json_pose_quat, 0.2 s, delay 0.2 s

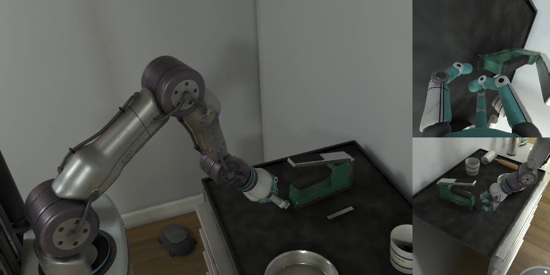R 511 154 58, 62 21 -75, 76 -37 53, 30, tips 0 -23 120, -12 -7 99, -24 14 123. Camera 214 -641 837, 15 81 -57, 96 -25 -11
{"arm": {"position": [0.511, 0.154, 0.058], "rotation": [0.106, 0.756, 0.552, 0.335], "gripper": 0.030, "thumb": [0.000, -0.023, 0.120], "index": [-0.012, -0.007, 0.099], "middle": [-0.024, 0.014, 0.123]}}

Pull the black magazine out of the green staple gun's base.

{"arm": {"rotation": [0.073, 0.798, 0.447, 0.399], "gripper": 0.029, "thumb": [0.000, -0.022, 0.118]}}
